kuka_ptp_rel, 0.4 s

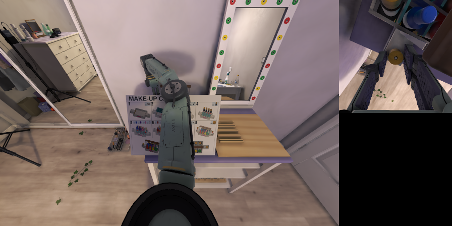R joints 9 103 -106 41 105 -93 -87, 906 102 72, -1 -11 -99, -89 -45 6, 30. Torso joints 600. Base. Camera 238 1 553, 72 0 -70, 1 -100 0

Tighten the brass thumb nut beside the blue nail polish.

PTP_REL {A1 0.12, A2 0.28, A3 -0.61, A4 0.31, A5 0.66, A6 0.41, A7 10.03}
GRIP(16.7)
